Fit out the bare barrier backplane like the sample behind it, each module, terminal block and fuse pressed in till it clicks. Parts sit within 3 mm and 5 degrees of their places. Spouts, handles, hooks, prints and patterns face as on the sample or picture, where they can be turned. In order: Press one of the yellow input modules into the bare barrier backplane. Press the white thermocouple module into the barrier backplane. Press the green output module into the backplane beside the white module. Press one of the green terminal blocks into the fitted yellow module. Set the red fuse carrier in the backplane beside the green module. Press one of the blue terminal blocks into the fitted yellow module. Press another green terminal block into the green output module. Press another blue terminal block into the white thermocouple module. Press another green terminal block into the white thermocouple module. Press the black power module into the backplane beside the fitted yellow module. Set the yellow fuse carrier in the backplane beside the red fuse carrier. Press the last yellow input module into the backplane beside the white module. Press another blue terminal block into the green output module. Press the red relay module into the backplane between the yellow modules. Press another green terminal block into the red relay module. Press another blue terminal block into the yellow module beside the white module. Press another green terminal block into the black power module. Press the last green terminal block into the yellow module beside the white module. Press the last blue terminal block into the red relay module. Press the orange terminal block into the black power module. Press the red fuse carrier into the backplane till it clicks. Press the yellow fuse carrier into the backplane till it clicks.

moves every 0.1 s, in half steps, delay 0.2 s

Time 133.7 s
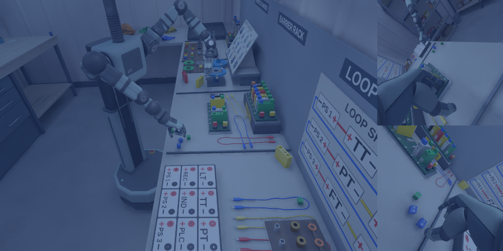C537 R475681474500600500600500499033t513508604i513571605m505536562r492533556e403580467 L518664606500600500521500598034t513493604i513429605m505464562r492466555e481564646

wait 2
L496498500502498502500
L494500502504494506500
L492500504504490508500
L490502508506486512500
L488502510510482516500e504498490
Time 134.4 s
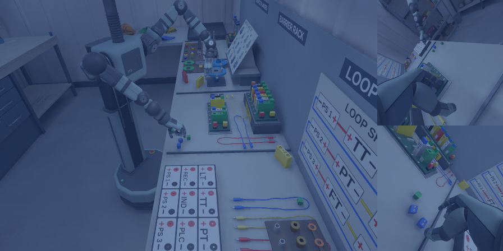C537 R475680474500600500600500499033t513508604i513571605m505536562r492533556e403580467 L518664606497600502518499598034t513493604i513429605m505464562r492466555e481564646

L486502510512476520500e506498486
L486502512514472522500e504498486
L484502514516468526500e504498486
L482500514518464528500e504498486
L482500516522458530500e504496486
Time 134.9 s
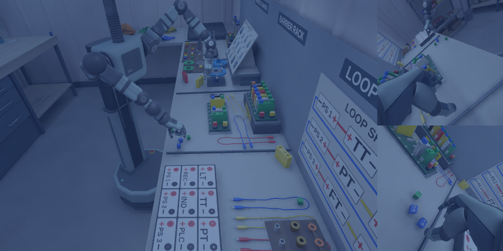C537 R475681474500600500600500499033t513508604i513571605m505536562r492533556e402580467 L514665610475596510495488599034t513493604i513429605m505464562r492466555e481563643

L480502516524454530500e506496484
L480500516526450532500e506496482
L482500516528446532500e506498480
L484500516530444532500e506498480
L484498516532440532500e506498478
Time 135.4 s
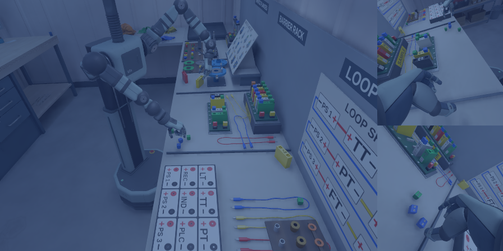C537 R475681474500600500600500499033t513508604i513571605m505536562r492533556e403580467 L508665614443581513461460583034t513493604i513429605m505464562r492466555e482562639

L484498516536436532500e504498478
L486498516538432530500e504498476
L488498516540430528500e506498476
L490498516542428528500e506498476
L494500516542426524500e506500474
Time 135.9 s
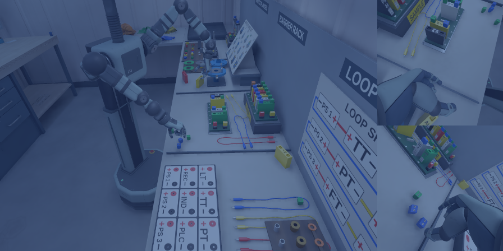C537 R475680474500600500600500499033t513508604i513571605m505536562r492533556e402580467 L504664618420559494442425533034t513493604i513429605m505464562r492466555e482560634

L496500518544426522500e506500474
L496500520546424520500e506500474
L498500522548424516500e504500474
L500502524548426514500e504500474
L500500526550426512500e504502474
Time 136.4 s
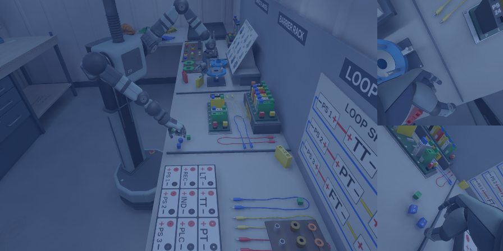C537 R475680474500600500600500499033t513508604i513571605m505536562r492533556e402580467 L504664622424552461461416462034t513493604i513429605m505464562r492466555e483559627

L502500528550426508500e504500474
L500498530550428504500e504500474
L500498530548432502500e504502476
L500496532548434502500e504504476
L500494532548436500500e504504476
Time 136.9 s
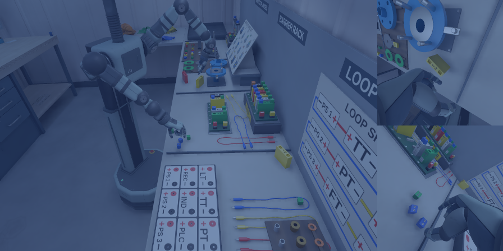C537 R475680474500600500600500499033t513508604i513571605m505536562r492533556e403580467 L506665629453570447510444418034t513493604i513429605m505464562r492466555e483559621

L498492530546440498500e502502478
L496492530544444496500e502504478
L496490528542448494500e502504478
L496490528540450494500e502504480
L496488524536454494500e504504484
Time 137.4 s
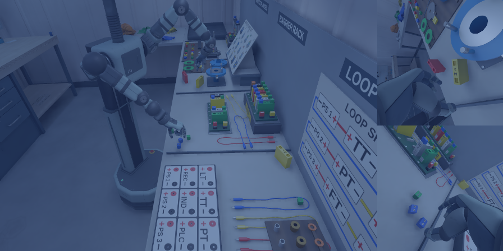C537 R475680474500600500600500499033t513508604i513571605m505536562r492533556e402580467 L507664637478589460552476418034t513493604i513429605m505464562r492466555e483559617

L496488522534460492500e502504484
L496488520530464492500e502504484
L494490518526470494500
L494490516522474494500
L496492512520478496500
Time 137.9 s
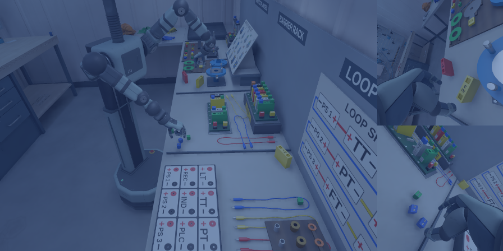C537 R475680474500600500600500499033t513508604i513571605m505536562r492533556e402580467 L507661644495599485579495439034t513493604i513429605m505464562r492466555e483559613

L496494510516484496500
R498500502 L496494506510488496500
L496494504506492498500
Le504504490
hold
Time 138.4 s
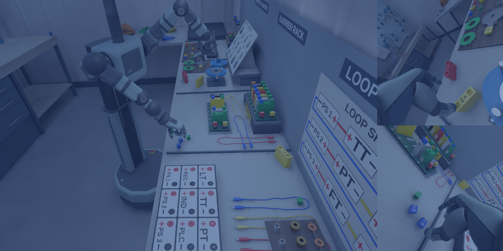C537 R475681474500600500600500499033t513508604i513571605m505536562r492533556e402580467 L506660647500600499588500453034t512493604i513429605m505464562r492466555e483559612

hold
hold
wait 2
L498514498
L498530496
L498542496
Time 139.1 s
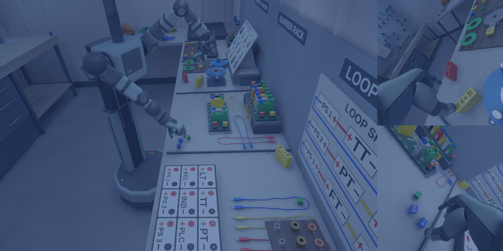C537 R475681474500600500600500499033t513508604i513571605m505536562r492533556e403580467 L506660648500600500588500453034t513493604i513429605m505464562r492466555e484560611

L498546496500500498500
L496540498
L496528500
L498514500
L498504500
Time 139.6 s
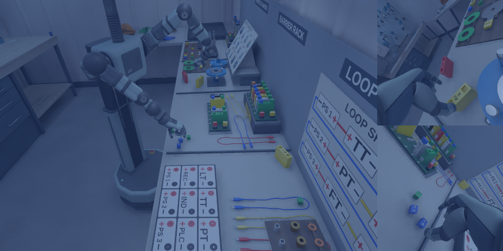C537 R475681474500600500600500499033t513508604i513571605m505536562r492533556e403580467 L506671647500600500588500453034t513493604i513429605m505464562r492466555e489566613

hold
hold
L496512500t500495500i500503500
L496526500t500494500i500505500
L498530500498500500500t500494500
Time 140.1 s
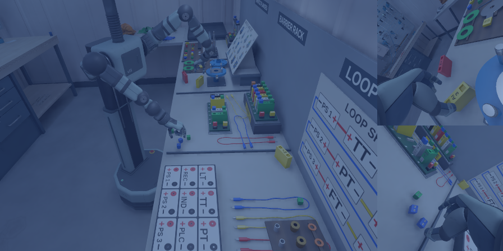C537 R475681474500600500600500499033t513508604i513571605m505536562r492533556e403580467 L506672647500600500588500453034t513493604i513429605m505464562r492466555e489567613

L498528502t500495500i500505500
L498528500t500496500i500505500
L498528500500500500500t500497500i500505500
L498524500t500496500i500505500
L496520500i500505500
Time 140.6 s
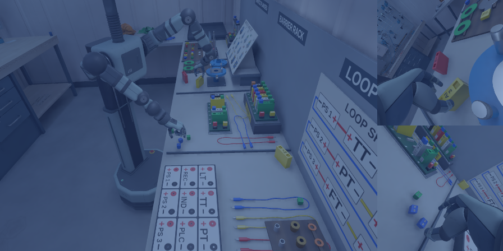C537 R475681474500600500600500499033t513508604i513571605m505536562r492533556e403580467 L506681647500600500588500453023t513485604i513436605m505464562r492466555e492572614

L498510500t500496500i500506500
L498502500t500496500i500506500
Li500506500
Lt500496500i500506500
Lt500496500i500506500
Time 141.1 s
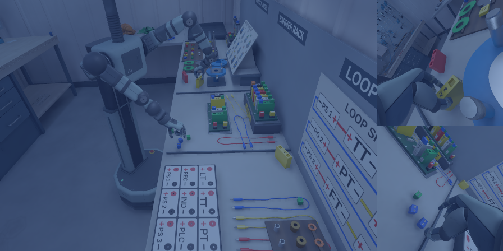C537 R475681474500600500600500499033t513508604i513571605m505536562r492533556e403580467 L506684647500600500588500453013t513480604i513445606m505464562r492466555e494575615

Lt500501500i500502499
Lt500495499i501507498
Lt501489497i502512496m501500498r500500498
Lt501485496i502514495m501500497
L498496500r500500497
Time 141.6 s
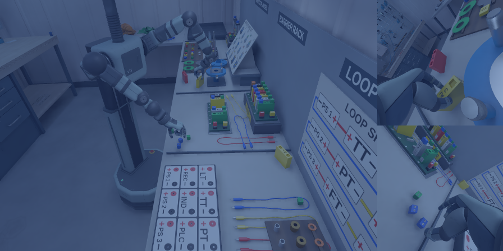C537 R475681474500600500600500499033t513508604i513571605m505536562r492533556e403580467 L506684647500600500588500453011t513479604i513448605m505464562r492466555e494575615

L498476502t501485496i502514495m500500497
L498454502r500500498
L496434500m500500497r500500498
L496424500
L496432500m500500497r500500498
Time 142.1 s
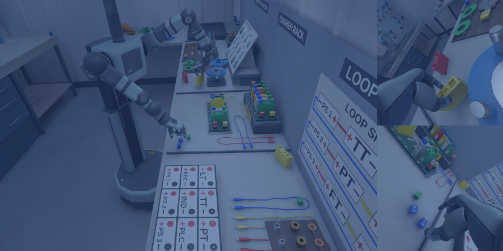C537 R475681474500600500600500499033t513508604i513571605m505536562r492533556e403580467 L506678647500600499588500453010t513478604i513449605m506464558r492466552e492572614

L498450500
L498474500m500500498r500500498
L498490502
hold
Lm500499499r500499499
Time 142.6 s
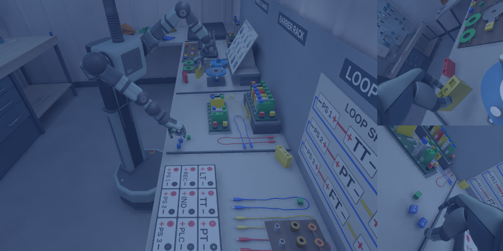C537 R475681474500600500600500499033t513508604i513571605m505536562r492533556e403580467 L506665647500600499588500453010t513478604i513449605m506464554r492466549e486562613

hold
hold
L498476498500502500500
L498454496500504500500r500499499e480480476
L500444488500512500500
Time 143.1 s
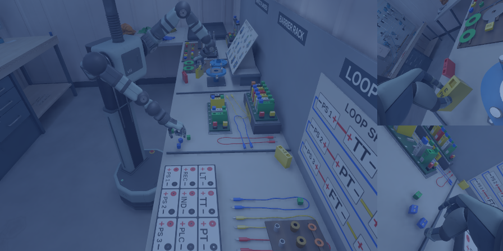C537 R475681474500600500600500499033t513508604i513571605m505536562r492533556e403580467 L506664647500600499588500453010t513478604i513449605m506463553r492465548e485561612

L500448482502520500500
L504464474502528500500
L504484468500534500500
L506496466500538500500
L506498468500538500500
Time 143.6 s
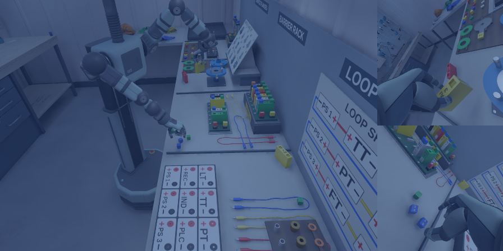C537 R475681474500600500600500499033t513508604i513571605m505536562r492533556e403580467 L507653642500600500579500438010t513478604i513449605m506463553r492464547e478556603

L506498468500538502500
L504500466500538502500
L504500466500538500500
L506498468500538500500
L506498468498538500500
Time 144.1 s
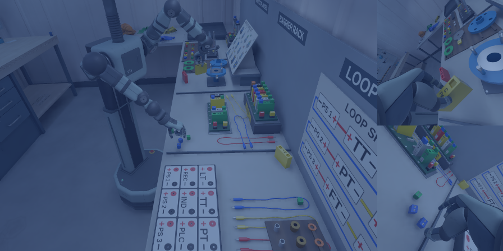C537 R475681474500600500600500499033t513508604i513571605m505536562r492533556e403580467 L509653632499600500549501413010t513478604i513449605m506463553r492464547e471556589

L506500468498536500500
L506500468500536500500
L506498468500538500500
L506498468500538498500e480492492
L506498470500538498500e488486510
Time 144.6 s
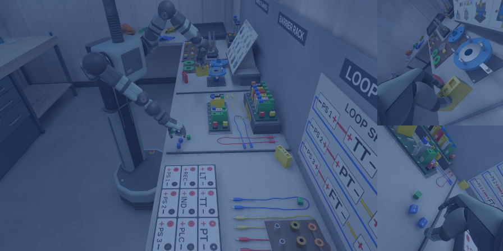C537 R475681474500600500600500499033t513508604i513571605m505536562r492533556e403580467 L512653623499600500516500401010t513478604i513449605m506463553r492464547e464556581

L506498470500538500500e492486514
L506500470500538500500e492490506
L506500468500536500500e494492508
L506498468500536500500e492494504
L506498468498538500500e490494502
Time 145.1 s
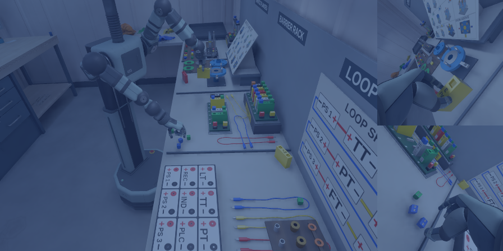C537 R475681474500600500600500499033t513508604i513571605m505536562r492533556e403580467 L514653614500600501481501402010t513478604i513449605m506463553r492464547e461552583

L506498468498538500500e496492508
L506498470500538500500e496494506
L506500470500538500500
L506500468500538500500e494498498
L506498468500536500500e502494512
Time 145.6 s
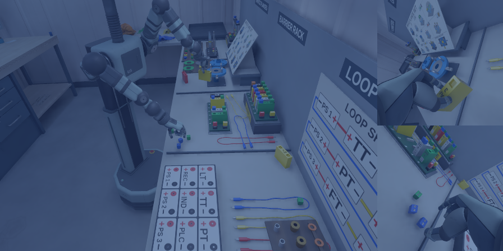C537 R475681474500600500600500499033t513508604i513571605m505536562r492533556e403580467 L516653606500600500451500413010t513478604i513449605m506463553r492464547e459550585

L506498470500536500500e504494514
R498498502 L506500470498538500500
L506500470498538500500
L506498470500538500500
L506498468500538500500
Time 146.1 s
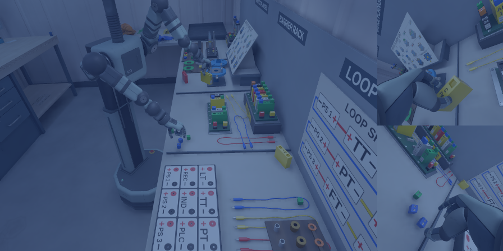C537 R475681474500600500600500499033t513508604i513571605m505536562r492533556e403580467 L518654596500600500421500438010t513478604i513449605m506463553r492464547e457548587

L506498468500538500500
L506498468500536500500
L506500468498538500500
L506498468498538500500
L506498470500538500500
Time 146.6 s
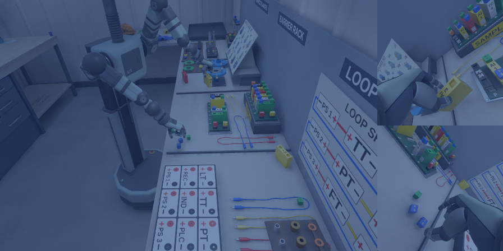C537 R475681474500600500600500499033t513508604i513571605m505536562r492533556e403580467 L520653588500600501406500466010t513478604i513449605m506463553r492464547e457547587

L506498470500538500500
L506500470500536500500
L508498468500536500500
L506498468498538500500
L506498470498538500500
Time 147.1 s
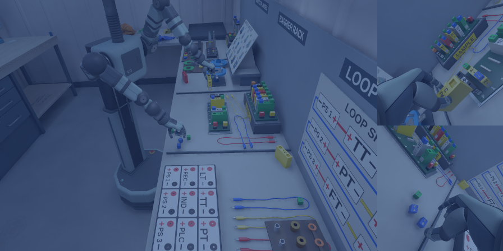C537 R475681474500600500600500499033t513508604i513571605m505536562r492533556e403580467 L522653578500600501400500504010t513478604i513449605m506463553r492464547e460547592

L506500470500538500500
L506498470500538500500
L506498468500538500500
L506498468500538500500
L506498468500538500500
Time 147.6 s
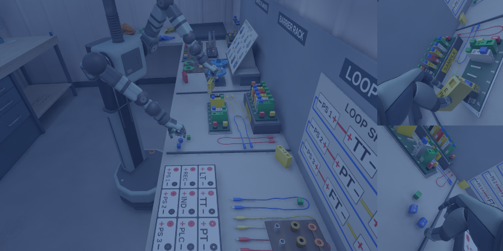C537 R475681474500600500600500499033t513508604i513571605m505536562r492533556e403580467 L524654569500600501408500538010t513478604i513449605m506463553r492464547e465548597

L506498470498538500500
L506498470498538500500
L506498468500538500500
L506498468500538500500
L504498468500538500500
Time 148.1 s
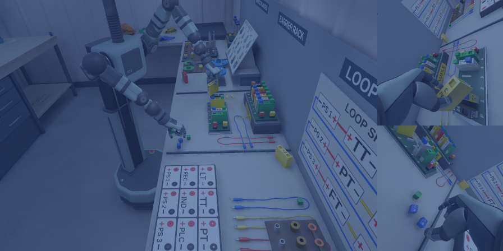C537 R475681474500600500600500499033t513508604i513571605m505536562r492533556e403580467 L526654561500600500424500566010t513478604i513449605m506463553r492464547e470550601

L504498468500538502500
L506498468500538502500
L506498468498538500500t502484496i502513496r500499500
L504500468498538500500
L504500468500538500500
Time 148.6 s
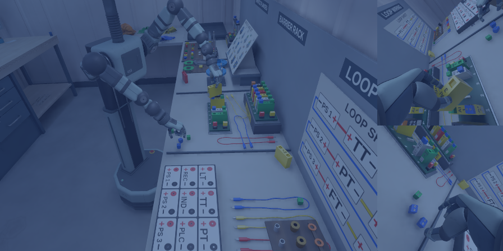C537 R475681474500600500600500499033t513508604i513571605m505536562r492533556e402580467 L529654551500600500455500589010t513478604i513448605m506463553r492464547e478556601

L504502468500536500500
L506506470500534500500
L502506484500522500500
hold
hold
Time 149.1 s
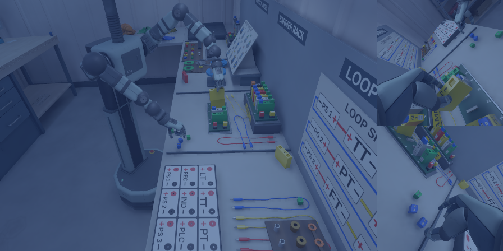C537 R475681473500600500600500499033t513508604i513571605m505536562r492533556e402580467 L530655543500600501484499599010t513477604i513447606m506463553r492463547e484564599

L498496502t501487496i503515495
hold
L500502498500502500500
L502524488500514500500
L502548478498526500500
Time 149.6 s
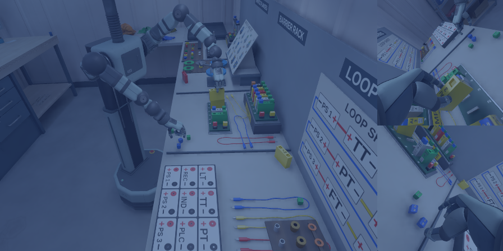C537 R475681474500600500600500499033t513508604i513571605m505536562r492533556e402580467 L530655543500600500485500599010t513477604i514447606m506463553r492463547e484564599

L502568480498524500500
L502576488500516500500
L498566496500508500500
L496546500
L496522502
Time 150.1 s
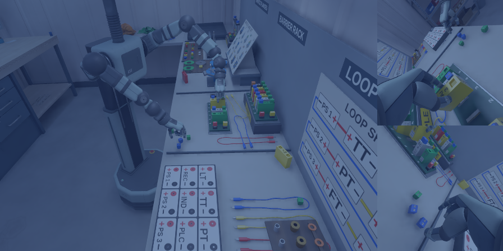C537 R475681474500600500600500499033t513508604i513571605m505536562r492533556e402580467 L532672539500600501502500600010t513477604i514447606m506463553r492463547e491579594

hold
hold
hold
hold
hold
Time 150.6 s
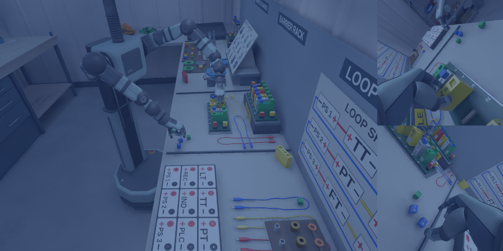C537 R475681474500600500600500499033t513508604i513571605m505536562r492533556e402580467 L531675539500600500502500600010t513477604i514447606m506463553r492463547e492582594

hold
hold
L504498502498496502500
L508500502496494504500
L506502504
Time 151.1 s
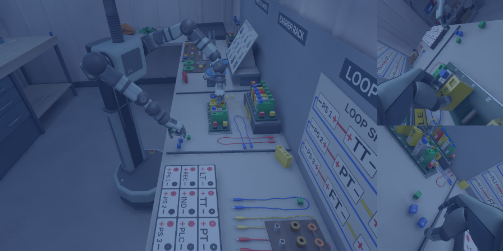C537 R475681474500600500600500499033t513508604i513571605m505536562r492533556e402580467 L532675539499600500501500600010t513477604i514447606m506463553r492463547e492582594

L500504502
L498508502
L496510500
hold
L498500502
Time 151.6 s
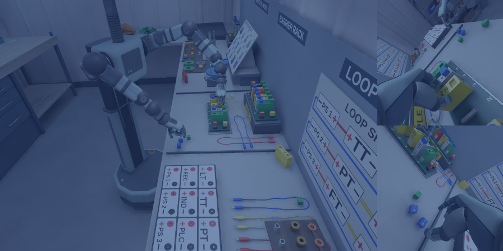C537 R475681474500600500600500499033t513508604i513571605m505536562r492533556e402580467 L533677539498600498499502600010t513477604i514447606m506463553r492463547e493584595

hold
Lt502486496i501515495
L498500502t503482494i502518493
L498506502t504471488i505529486m500500501r500501501
L498514502t505464482i507535479
L496518504500500502500m500499500
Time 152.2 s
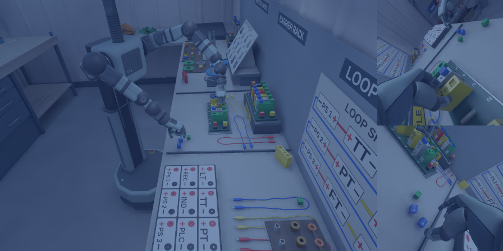C537 R475681474500600500600500499033t513508604i513571605m505536562r492533556e402580467 L533678539498600498499502600009t513477604i513448606m506463553r492463547e494585594

L494522506502500502500t505464481i508536478r500500499
L494526506
L494526506t505465482
L494522506
L494520506504500502500
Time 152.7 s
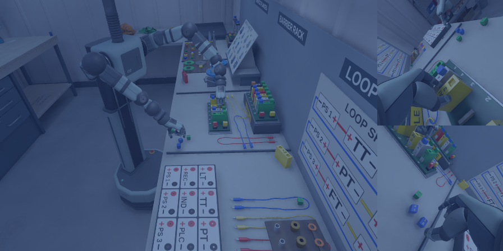C537 R475680474500600500600500499033t513508604i513571605m505536562r492533556e403580467 L533680539499600498499502600008t513476604i513448606m506462553r492464547e494587594

L496514504
L498506504502500502500
L498502504500500502500
L500498502
hold
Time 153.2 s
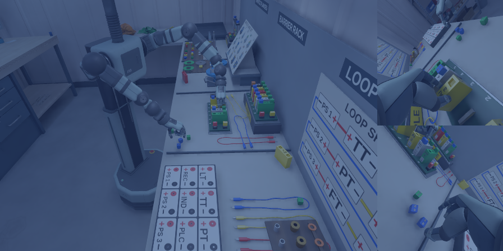C537 R475681474500600500600500499033t513508604i513571605m505536562r492533556e403580467 L533680539498600499499501600008t513476604i513448606m506462553r492464547e494587594

L498498502498498500500
hold
hold
R498512500498498500500t500502500i500498500 L498500502t503472488i506530485
R498526500t500505500i500495500 Lt501490498i502511497
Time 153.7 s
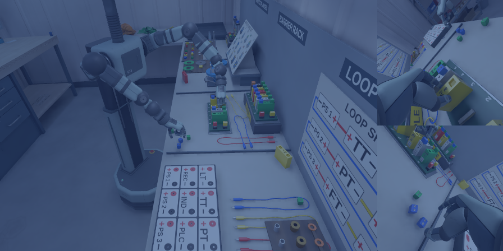C537 R475681474500600500600500499033t513508604i513571605m505536562r492533556e402580467 L533680539497600498499502600009t513476604i513448606m506462553r492464547e494586595

R498536500i500495500 Lt500501500i500499500
R498536500500498500500t500504500i500495500
R498534500t500504500i500495500 L498502502
R498530500i500495500 L498498502t500500499i499500500
R498526500t500504500i500495500 L498478502t500502500i499498500
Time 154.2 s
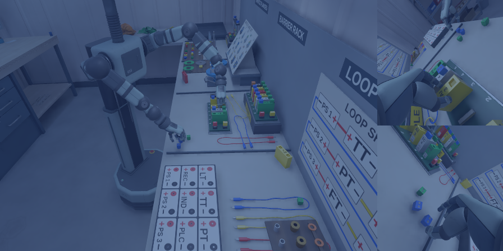C537 R475688473500600500600500501025t513513604i513565605m505536562r492533556e406586466 L533680539497600498499502600012t513478604i513446606m506462553r492464547e494586595

R498520502t500504500i500495500 L498456506500502500500t500506500i500493499m500501502r500501502
R498510502i500495500 L492450518500506500500t500508501i500490499m500500503r500501504
R498502502t500504500i500495500 L484456536500510498500t500510500i500489499m500501506r500501504
Ri500495500 L474472562500516498500t500510500i500490500m499501506r500501505
Rt500504500i500495500 L466484584500522500500i500493500m499501505r500501505
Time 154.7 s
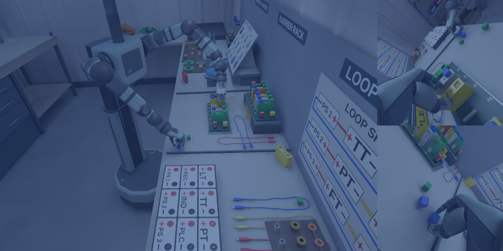C537 R475694473500600500600500501016t513518604i513558605m505536562r492533556e407589466 L532672542497600498501502600022t513484604i512438605m506462555r492465549e492578597

Rt499504500i500495500 L460494596502526500500m500500503
Rt499504500i500495500 L458498602502528500500m500500502
Rt499502500 L458498604500528500500r500500501
Rt501504499i501495498r500500499 L456498604500530500500
Rt501510497i501490496m500500498r500500498 L456498604502530500500
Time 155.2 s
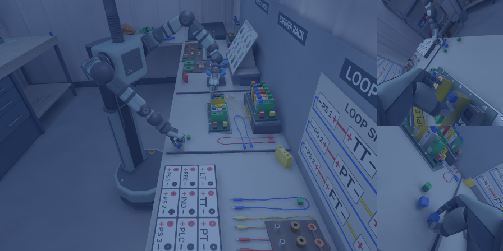C537 R475694473500600500600500501010t513522604i513552606m505536562r492533556e407589466 L524669562498600499521501598034t513493604i512429605m505463562r492466555e491572606

R498496500t502515496i502487495m500500497r500500497 L456498602502528500500
R498478500 L456500604502528500500
R500456502i502487496m500500497r500500498 L458500604500528500500
R506432510r500500498e486458508 L456498602500528500500
R516416520m500500497r500500498e490450516 L456498602500530500500
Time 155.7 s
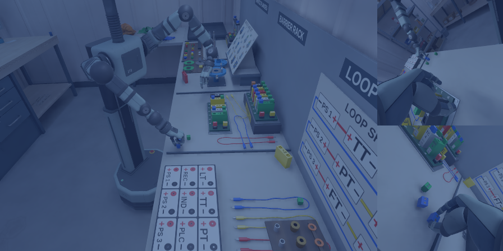C537 R475691473500600500600500501008t513523604i513551605m505536560r492533553e406586466 L511669592499600500548501588034t513493604i512429605m505463562r492466555e489567616

R532416534e504450526 L456498604502530500500
R548426546i502487495m500500497r500500498 L456500604502528500500
R560444558 L458500602502528500500
R568460566500502500500 L458500602500530500500
R572476568m500500498r500501498 L458498602500530500500
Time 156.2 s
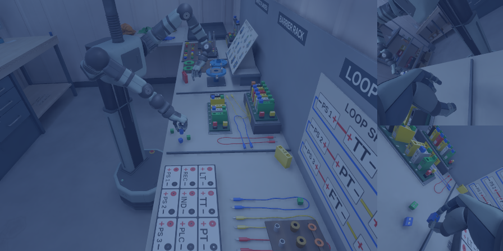C537 R483671481500600499600500501008t513523604i513550605m505537556r492534550e409574474 L499669620499600500569501572034t513493604i512429605m505463562r492466555e489567619

R574486570 L456498602500530500500
R572494570500502500500 L456500600500528500500
R572498572m500501499r500501499 L454500600502528500500
R572502572 L456500600502530500500
R572504568500502498500 L458500594500528500500
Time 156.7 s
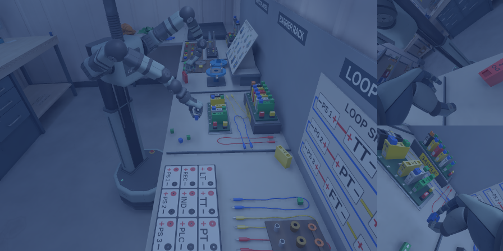C537 R504667500499600499600501499008t513523604i513550605m505537554r492535548e425575489 L488669648499600500586501551034t513493604i512429605m505463562r492466555e493573620

R566506562 L464504580500524500500e520546514
R554510554 L470508564500520498500e530578500
R536516536 L478512542500514500500e530588494
R518520516 L486512520e518568500
R506512504 L492508506500502500500e508534502
